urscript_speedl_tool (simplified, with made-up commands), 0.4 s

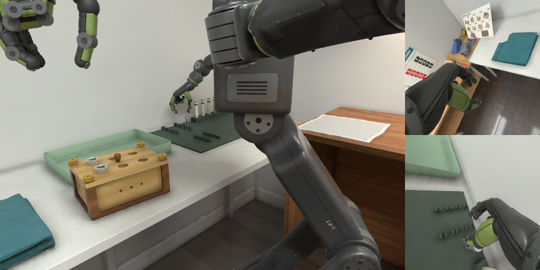R -109 330 1399, 1 100 -1, -100 1 -2, 46, tips 15 17 125, 24 77 125, 7 78 125, -10 40 66, -21 39 59. L -159 14 333, -1 100 0, 99 1 12, 34, tips 15 -22 125, 24 -71 125, 6 -71 125, -10 -40 66, -21 -39 59. Base. Camera 1192, -1 31 95, 100 3 0

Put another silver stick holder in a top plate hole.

right: speedl(in_tool([-0.138, -0.049, 0.033, 0.01, -0.01, 0.10]), a=5)
right: rq_move(132)
right: set_thumb([0.000, 0.000, 0.000])
right: set_index([0.000, 0.000, 0.000])
right: set_middle([0.000, 0.000, 0.000])
right: set_ring([0.000, 0.000, 0.000])
right: set_little([0.000, 0.000, 0.000])
left: speedl(in_tool([0.001, 0.000, 0.000, 0.00, 0.00, 0.00]), a=5)
left: rq_move(166)
left: set_thumb([0.000, 0.000, 0.000])
left: set_index([0.000, 0.000, 0.000])
left: set_middle([0.000, 0.000, 0.000])
left: set_ring([0.000, 0.000, 0.000])
left: set_little([0.000, 0.000, 0.000])
set_base([0.000, 0.000, 0.000])
